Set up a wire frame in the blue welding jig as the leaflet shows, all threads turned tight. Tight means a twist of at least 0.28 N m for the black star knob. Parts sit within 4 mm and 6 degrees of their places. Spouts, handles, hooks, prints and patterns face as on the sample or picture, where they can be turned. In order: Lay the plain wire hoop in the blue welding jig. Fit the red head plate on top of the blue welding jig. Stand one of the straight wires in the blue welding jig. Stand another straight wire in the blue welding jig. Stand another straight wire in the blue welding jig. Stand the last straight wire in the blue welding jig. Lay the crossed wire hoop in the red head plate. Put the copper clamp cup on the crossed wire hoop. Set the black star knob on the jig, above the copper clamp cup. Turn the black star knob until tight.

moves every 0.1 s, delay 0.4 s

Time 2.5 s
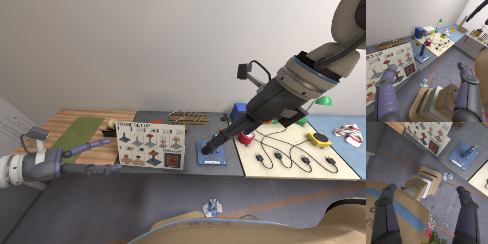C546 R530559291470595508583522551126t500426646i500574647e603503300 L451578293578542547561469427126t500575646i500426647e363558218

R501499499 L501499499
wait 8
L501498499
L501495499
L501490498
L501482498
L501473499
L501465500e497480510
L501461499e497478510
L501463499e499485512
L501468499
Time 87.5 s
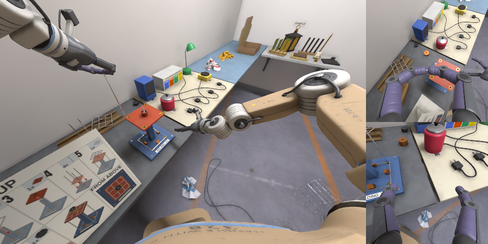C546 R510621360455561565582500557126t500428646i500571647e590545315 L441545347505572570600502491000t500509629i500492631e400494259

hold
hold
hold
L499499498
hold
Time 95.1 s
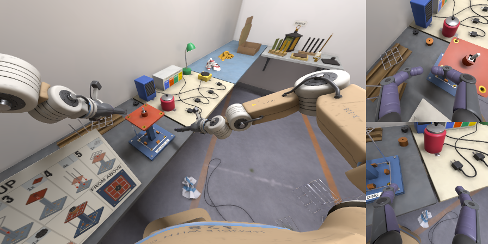C546 R510621360455561565582500557126t500428646i500571647e590545315 L432584344502571571600503495014t500516630i500485631e389514265

L454500486499493499500
L460502488499494500500
L466504490500495500500
L478504493500496500500
L489504496
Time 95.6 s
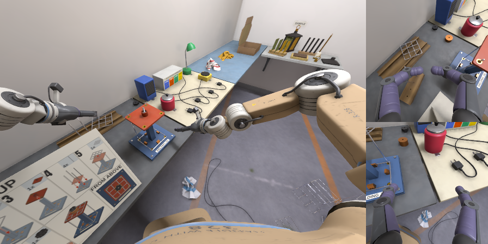C546 R510621360455561565582500557126t500428646i500571647e591545315 L406583338495571570600501507014t500516630i500485631e375516249

L496502498
hold
hold
hold
L501498499
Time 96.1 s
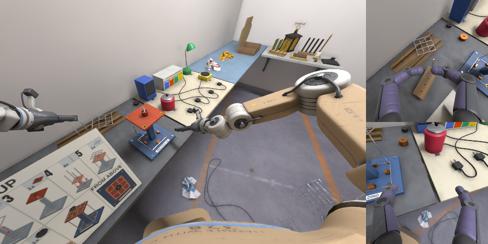C546 R510620360455561565582500557126t500428646i500571647e591545315 L391586334490572569599500515014t500516630i500485631e369521241

hold
L502498499
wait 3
L501502499
L501505499
L501509499
L501511498
L501510498
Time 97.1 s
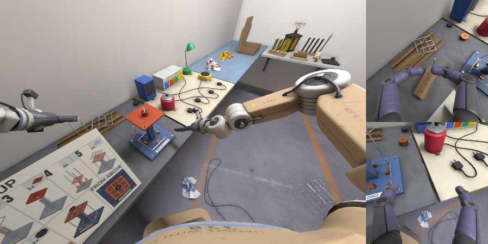C546 R510620360455561565582500557126t500428646i500571647e591545315 L390586334490572569599500515014t500516630i500485631e369521241

L501506499
L501502499
hold
hold
hold
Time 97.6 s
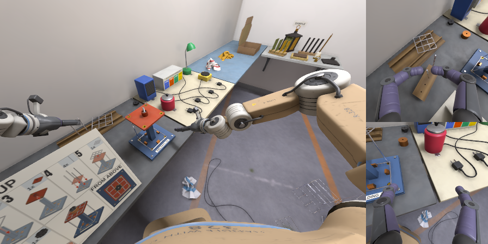C546 R510620360455561565582500557126t500428646i500571647e591545315 L390591333490572569599500515014t500516630i500485631e368524241

Lt500494500i500505500
hold
Li500505500
Lt500497500i500505500
Lt500497500i500505500
Li500505500
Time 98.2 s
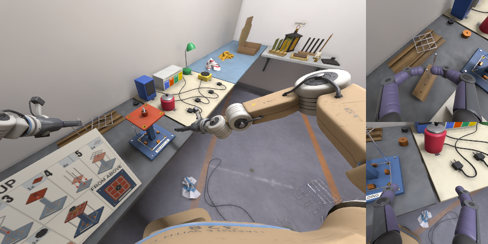C546 R510620360455561565582500557126t500428646i500571647e591545315 L390592333490572569599500515009t500513630i500487631e368524241

Lt500501499i500502498
Lt500499498i500505496
Lt500497496i500507494
Lt500496497i500506496
Lt500495498i500506497
hold
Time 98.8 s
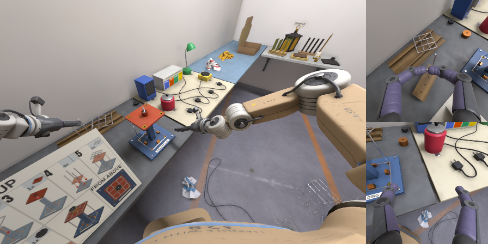C546 R510620360455561565582500557126t500428646i500571647e591545315 L390592333490572569599500515001t500510630i500492630e368524241

hold
L501494499i500507496
L501489499
L501483499
L501477499e503487499
L500471499
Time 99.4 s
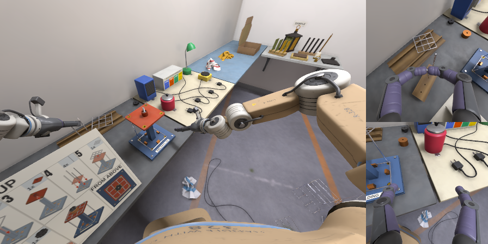C546 R510620360455561565582500557126t500428646i500571647e591545315 L390592333490572569599500515000t500508629i500493630e368524241

L500465500
L500458500
L501452500
L501448499
L502446499
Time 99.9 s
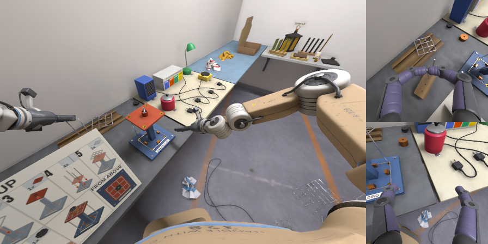C546 R510621360455561565582500557126t500428646i500571647e591545315 L390583333490572569599500515000t500508629i500493630e369520240

L505447500500501500500e514474501
L509448501500502500500e516473502
L515452502500504500500
L521458504500507501500
L528466506500509501500
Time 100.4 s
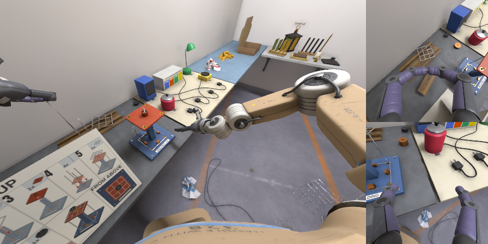C546 R510621360455561565582500557126t500428646i500571647e591545315 L390559334490572569599500515000t500508629i500493630e372510238

L535472507500511500500
L541479508501514500500
L546486509501516501500
L551492510501518501500
L553497511500518500500
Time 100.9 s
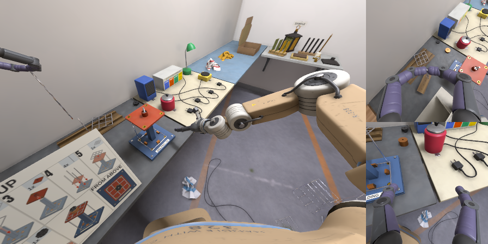C546 R510621360455561565582500557126t500428646i500571647e591545315 L399536336496572569600500505000t500508629i500493630e380498239

L554499511500518500500
L553498511501518500500e520497520
L554498511501519500500
L555499511501519500500
L554501511501519500500
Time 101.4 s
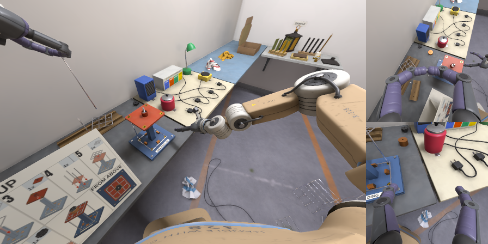C546 R510621360455561565582500557126t500428646i500571647e591545315 L424530341516572568597501476000t500508629i500493630e388494247

L552504511501518500500
L547509510500516500500
L542513508500515500500
L535515507501512499500
L529516505501510499500
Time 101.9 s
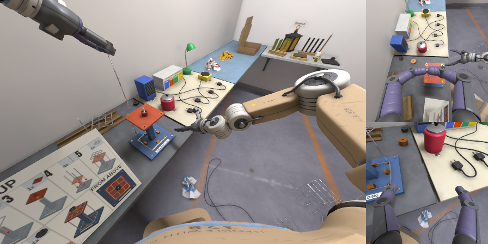C546 R510621360455561565582500557126t500428646i500571647e591545315 L453530347537572559584502445000t500508629i500493630e400493258

L522516503501508500500
L515516502501506500500
L508514501
L503511499500501499500
L501505498
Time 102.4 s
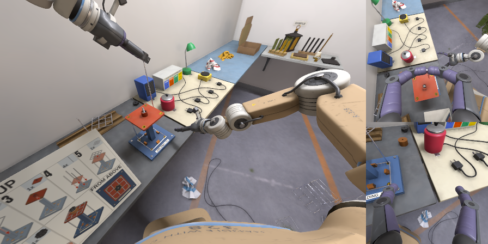C546 R510621360455561565582500557126t500428646i500571647e590545315 L475538352550572548567502426000t500508629i500493630e412497268

hold
hold
L499499498
hold
L499500498
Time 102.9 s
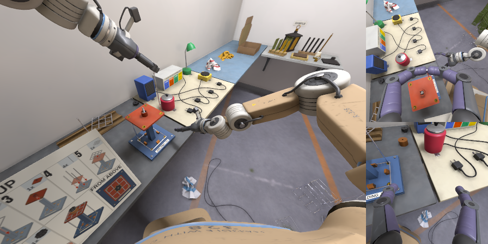C546 R510621360455561565582500557126t500428646i500571647e590545315 L480545353553571545563502422000t500508629i500493630e413501271

L500501498501500499500
L500502498
L499502498500500499500
L499501498500500499500
hold
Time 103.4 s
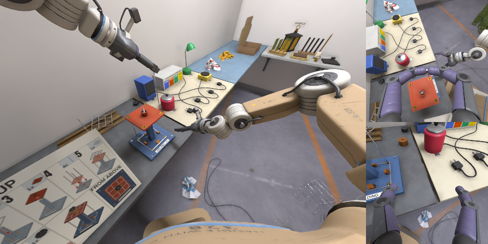C546 R510621360455561565582500557126t500428646i500571647e590545315 L480545353553571546563502422000t500508629i500493630e413501271

hold
hold
hold
hold
L499500497
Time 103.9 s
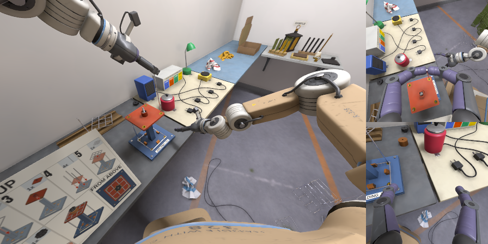C546 R510621360455561565582500557126t500428646i500571647e590545315 L480546353555570546563502422000t500508629i500493630e411502272

hold
L499499498
hold
hold
hold
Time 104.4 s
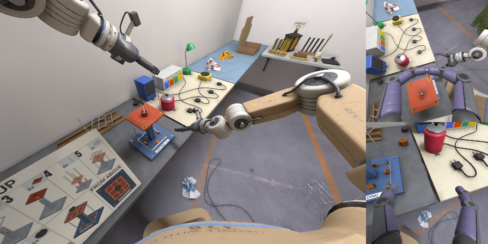C546 R510621360455561565582500557126t500428646i500571647e590545315 L480546352554570546563502422000t500508629i500493630e411502272

L499500498
L499501498
L499503499
L500504499
L500504498t500496497i500507497
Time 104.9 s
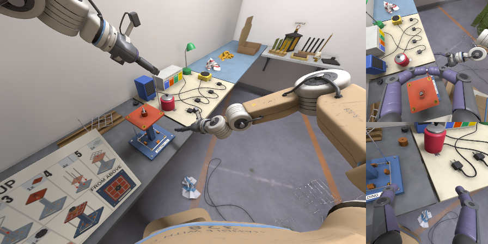C546 R510621360455561565582500557126t500428646i500571647e590545315 L480546352554570546563502422000t500508629i500493630e411502272

L500503498
hold
hold
hold
L499503498
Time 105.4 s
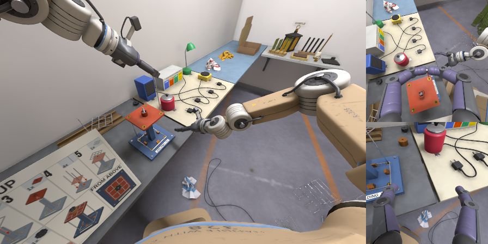C546 R510621360455561565582500557126t500428646i500571647e590545315 L480549353554570546563502422000t500508629i500493630e410503272

L499509498
L499520498
L499530498
L499538498
L500543498
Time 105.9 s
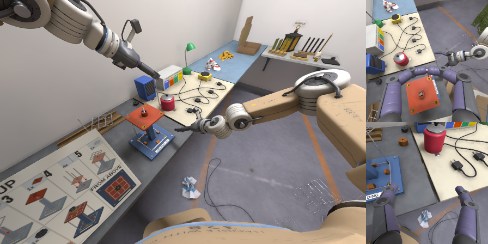C546 R510621360455561565582500557126t500428646i500571647e590545315 L480550352554570546563502422000t500508629i500493630e410504272

L500546498
L499545498
L499541498
L500534498e502518507
L500524498e503509504
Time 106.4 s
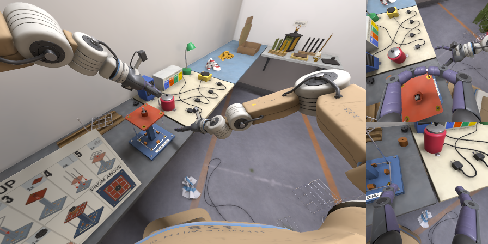C546 R510621360455561565582500557126t500428646i500571647e591545315 L480569352554570546563502422000t500508629i500493630e406512275

L500514498e504504503
Le503503502
hold
hold
hold
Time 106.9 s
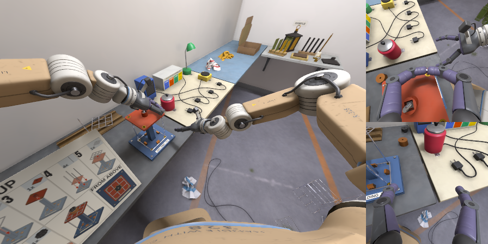C546 R510621360455561565582500557126t500428646i500571647e591545315 L480588352554570546563502422000t500508629i500493630e405522278

L499499499
hold
hold
L500500498500500501500
L500502498
L500503499
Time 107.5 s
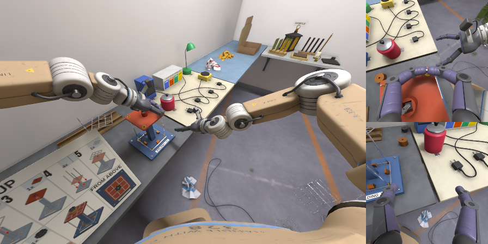C546 R510620360455561565582500557126t500428646i500571647e591545315 L480588352554570546563502422000t500508629i500493630e406522279

L500504499
L500504498
L500505498
L499498499t500497499i500508495
hold
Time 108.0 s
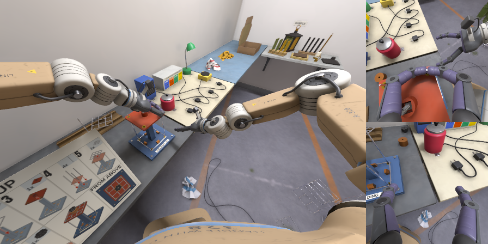C546 R510620360455561565582500557126t500428646i500571647e590545315 L479590352554571546563502422000t500508629i500493630e406523279

hold
L500498498
hold
hold
L500497497501500501500
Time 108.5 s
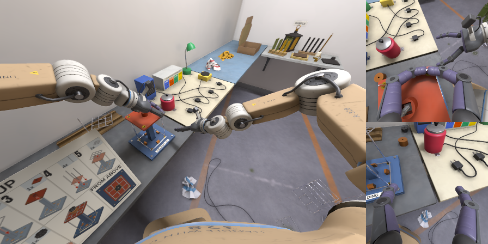C546 R510621360455561565582500557126t500428646i500571647e590545315 L479590353554571546563502422000t500508629i500493630e406523279

L501496496
L501496497
hold
hold
hold
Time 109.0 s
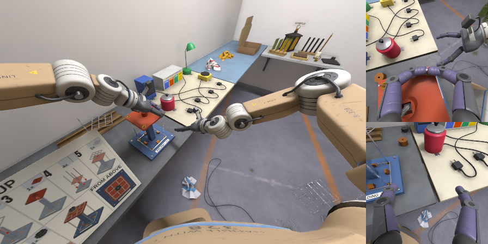C546 R510620360455561565582500557126t500428646i500571647e591545315 L480590352554571546563503422000t500508629i500493630e406523279

hold
L499499499499500500500
L499499499498500500500
hold
L500499499
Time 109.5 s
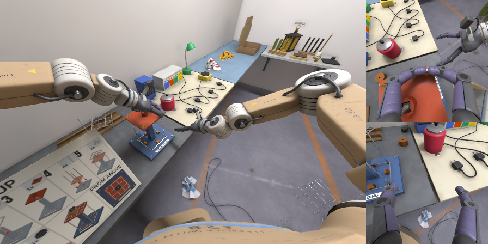C546 R510620360455561565582500557126t500428646i500571647e591545315 L480589352553571546563504422000t500508629i500493630e406522279

hold
hold
hold
L499499498
L499500498
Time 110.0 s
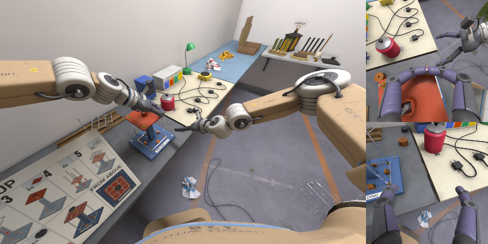C546 R510620360455561565582500557126t500428646i500571647e591545315 L480589352553572545563502422000t500508629i500493630e407522279

L500501498
L500502498
L500503498501500500500
L499504498
L499503499
L500502499
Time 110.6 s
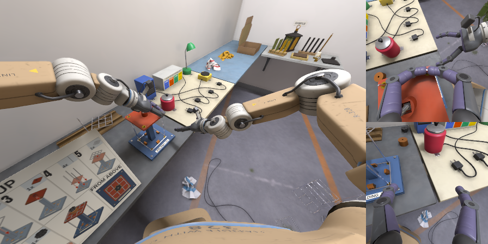C546 R510620360455561565582500557126t500428646i500571647e591545315 L480590352553572545563502422000t500508629i500493630e407522279

L500501499t500498500i500504498
Lt500499500i500501500
Lt500502500i500498500
Lt500504499i500496499
Lt500507500i500493499
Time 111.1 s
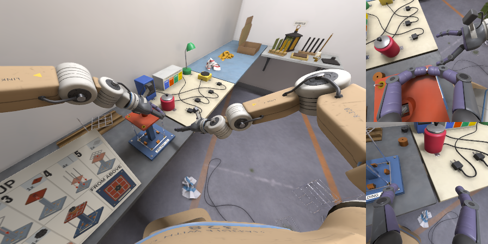C546 R510620360455561565582500557126t500428646i500571647e591545315 L480592352553571546563503422000t500508629i500493630e407524279

Lt500507501i500493500
Lt500503501i500495500
Li500498500
hold
hold
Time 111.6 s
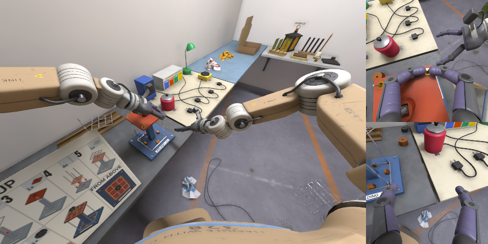C546 R510620360455561565582500557126t500428646i500571647e591545315 L480593352553571546563503422007t500513629i500489630e407524280

hold
L500494498
L499487498
L496478498500499499500
L491471497500498499500
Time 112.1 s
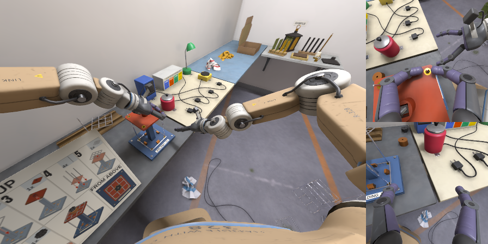C546 R510620360455561565582500557126t500428646i500571647e591545315 L480593352553571546563503422014t500516630i500485630e407524280

L479471495500495500500
L468476494500492500500
L456485493499488500500
L448494491499486500500
L446498491499486500500
